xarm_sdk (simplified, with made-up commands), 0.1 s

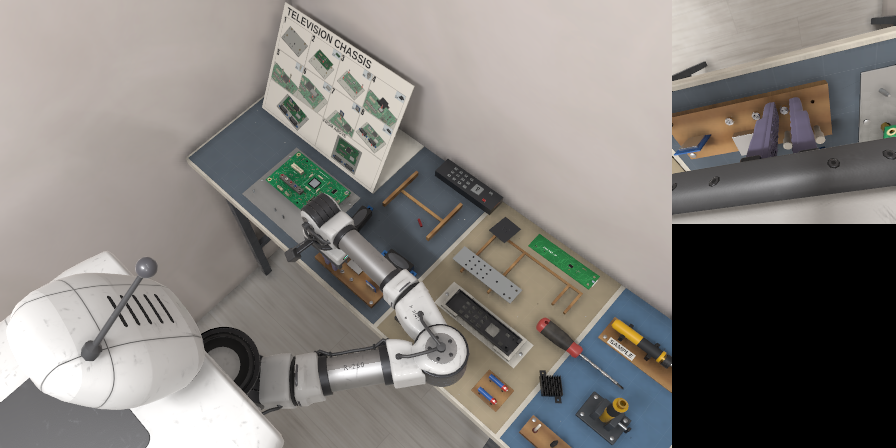R 578 126 26, 0 0 -100, 1 100 0, 14. Base. Camera 245 -395 1282, 28 41 -87, 70 -71 -10
arm.set_servo_cartesian([578.5, 125.5, 25.9, 179.9, -0.1, 179.5])
arm.set_gripper_position(107)
base.move(0.0, 0.0, 0.0)

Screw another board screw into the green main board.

arm.set_servo_cartesian([578.5, 125.5, 26.6, 179.8, -0.1, 179.5])
base.move(0.1, 0.0, 0.0)
